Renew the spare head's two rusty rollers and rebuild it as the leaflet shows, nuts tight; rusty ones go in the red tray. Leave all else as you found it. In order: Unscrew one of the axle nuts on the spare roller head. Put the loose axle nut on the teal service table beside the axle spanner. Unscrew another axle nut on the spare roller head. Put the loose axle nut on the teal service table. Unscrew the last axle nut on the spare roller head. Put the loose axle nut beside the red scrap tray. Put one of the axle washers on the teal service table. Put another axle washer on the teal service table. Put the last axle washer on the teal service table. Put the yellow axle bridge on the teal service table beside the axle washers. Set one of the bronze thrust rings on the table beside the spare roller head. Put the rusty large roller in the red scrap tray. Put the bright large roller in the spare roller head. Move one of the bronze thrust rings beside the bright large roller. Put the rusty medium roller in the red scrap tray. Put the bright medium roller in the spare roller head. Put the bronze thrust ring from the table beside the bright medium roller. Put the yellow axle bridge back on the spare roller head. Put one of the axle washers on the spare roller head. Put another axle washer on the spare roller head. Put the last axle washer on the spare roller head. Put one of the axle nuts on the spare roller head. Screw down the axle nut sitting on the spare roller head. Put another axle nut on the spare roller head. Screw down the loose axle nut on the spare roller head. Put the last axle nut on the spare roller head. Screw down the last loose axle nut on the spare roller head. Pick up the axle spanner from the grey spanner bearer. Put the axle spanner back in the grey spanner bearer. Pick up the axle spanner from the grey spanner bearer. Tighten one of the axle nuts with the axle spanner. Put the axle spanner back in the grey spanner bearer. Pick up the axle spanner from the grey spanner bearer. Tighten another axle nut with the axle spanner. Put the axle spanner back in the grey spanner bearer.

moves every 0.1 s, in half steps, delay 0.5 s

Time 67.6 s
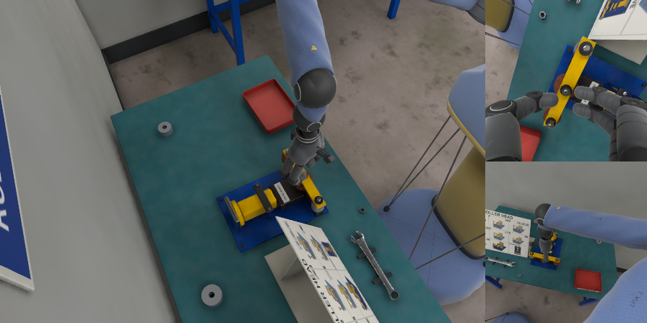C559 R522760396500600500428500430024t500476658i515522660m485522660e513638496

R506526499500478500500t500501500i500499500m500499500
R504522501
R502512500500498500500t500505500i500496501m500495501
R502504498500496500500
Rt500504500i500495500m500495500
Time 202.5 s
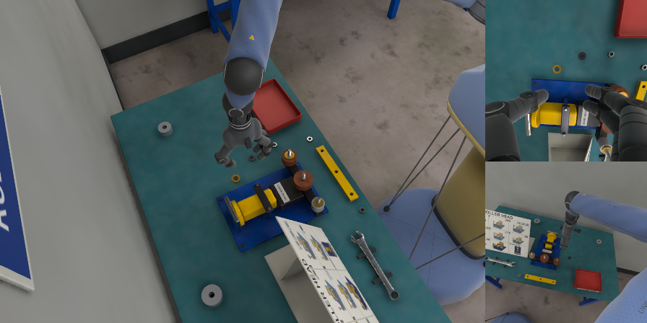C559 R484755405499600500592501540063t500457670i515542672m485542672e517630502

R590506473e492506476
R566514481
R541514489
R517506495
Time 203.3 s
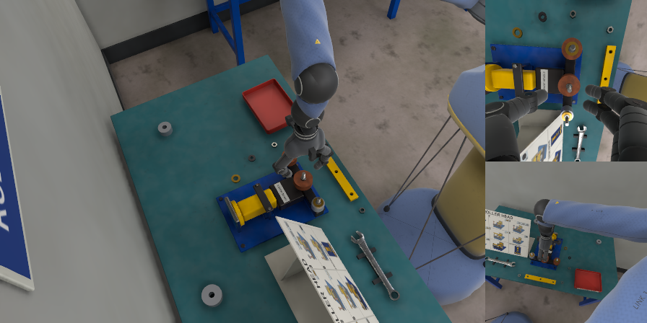C559 R521756395499600500592501540064t500456670i515542672m485542672e516628494

R500548500
R500554500e487538492
R500548500e490528496
R502536500
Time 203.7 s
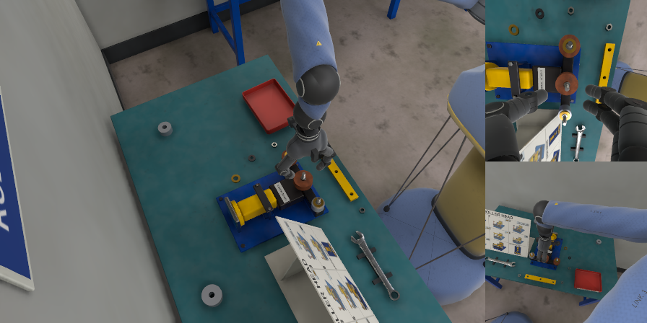C559 R522757395500600500592500540064t500456670i515542672m485542672e515629494

R504526501
R504520501t500502498i500496494m500496494
R502514498t500505492i500495493m500495493
R502510498t500505492i500495492m500496492
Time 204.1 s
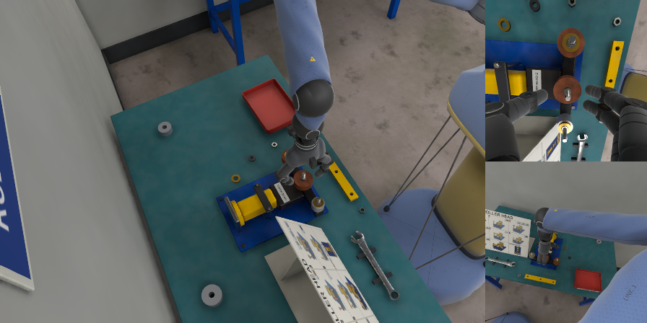C559 R521769395500600500592500540064t500456670i515542672m485542672e513636491

R502508498i500496493m500496493
R504506499t500501497i500496495m500496495
R502506498t500501498i500501500m500495497
R502504498t500502498i500501502m500501501
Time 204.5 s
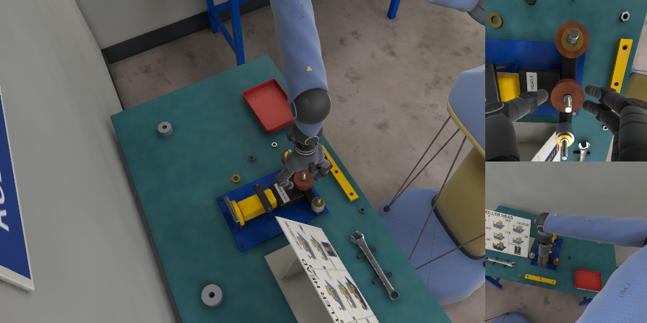C559 R521774395500600500591500540058t500458668i515539668m485538668e511639490

R502502498t500504503i500496499m500497500
Rt500508503i500491496m500493498
Rt500512501i500488495m500489496
hold
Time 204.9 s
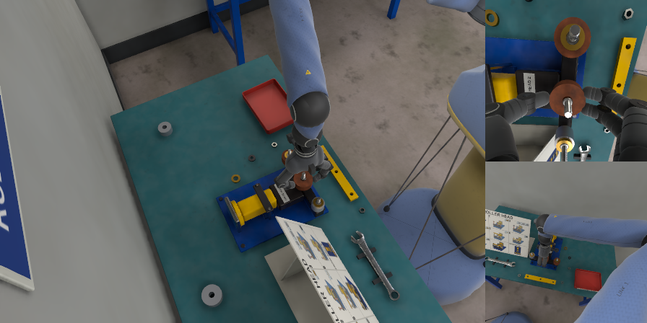C559 R521776395500600500591500540051t500462661i515535661m485535661e511641490

R502496498t500512494i500489495m500489495
R502480498
R502462498t500512494i500489496
R502446498
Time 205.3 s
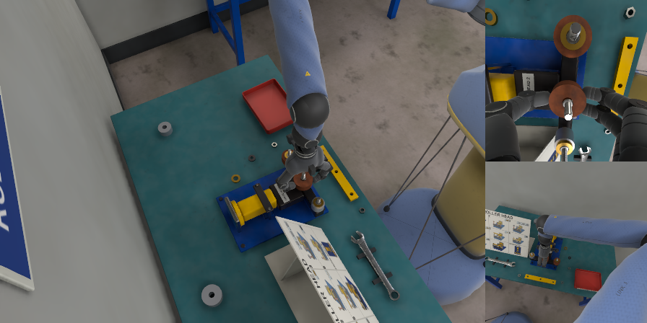C559 R521777395500600500591500540047t500464664i515534661m485534661e511641490

R502440498e512462512
R502440498
R502440500
R497448518
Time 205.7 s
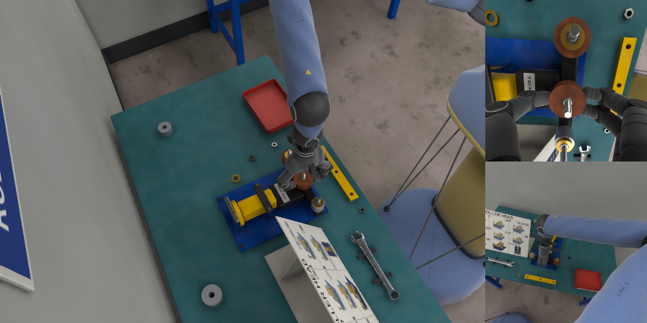C559 R521774395500600500591500540047t500464663i515534661m485533660e512639491

R495458540500504500500
R492472568500522500500e525496577
R488484589500542498500e532504595
R486490601500552498500
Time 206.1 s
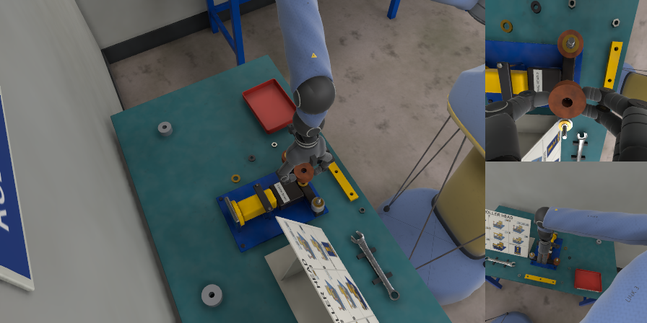C559 R521761395500600500592500540047t500464663i515534661m485533660e514631494

R486492601502556500500
R486496601502558500500t500513494i500491497m500490497
R486496601502558500500e549526602
R486494601502556500500e555524601
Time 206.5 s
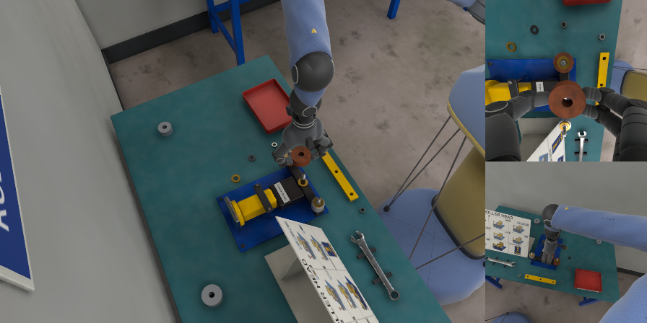C559 R519756410500600499597500524047t500464663i515534661m485533660e520629510

R486494601502556500500e558528596
R486496603502558500500e561532590
R484494601502556500500e564534588
R484494601502556500500e566538585
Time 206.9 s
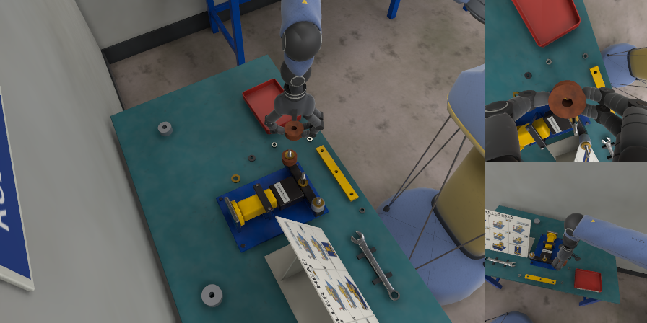C559 R515756433500600499598500480047t500464663i515534661m485533660e530635534

R484496601502556500500e567542579
R485514595502552500500e561544568
R487534585502544500500e551546554
R489558563502528500500e533544534
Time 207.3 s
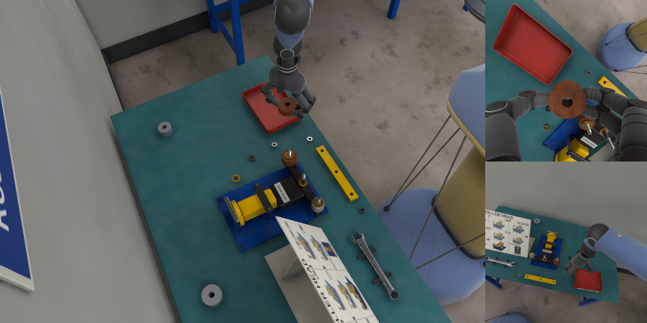C559 R512756456500600499580499441047t500464663i515534661m485533660e544642555

R493578541502512500500e515540519
R498572524e505526507
R500552512
R503524505
